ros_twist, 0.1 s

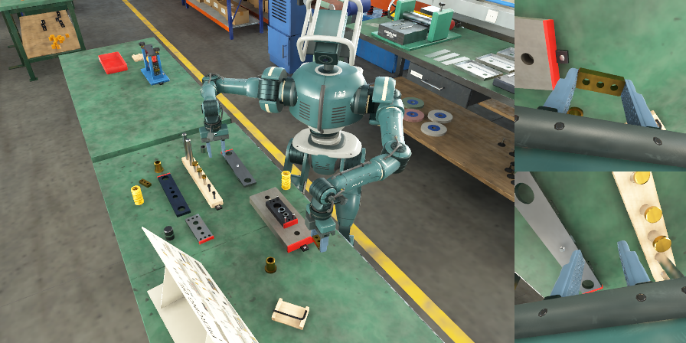R 236 -406 120, 0 1 -100, 50 -86 -1, 45. L 589 89 104, -1 0 -100, 80 60 -1, 56. Base. Camera 1486 212 1067, -75 -27 -61, -31 95 -4

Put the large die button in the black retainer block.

right_twist: {linear: {x: -0.212, y: -0.197, z: -0.012}, angular: {x: 0.00, y: 0.00, z: 0.00}}
right_gripper: {position: 0.045}
left_twist: {linear: {x: 0.000, y: 0.000, z: 0.000}, angular: {x: 0.00, y: 0.00, z: 0.00}}
left_gripper: {position: 0.046}
cmd_vel: {linear: {x: 0.000, y: 0.000}, angular: {z: 0.00}}
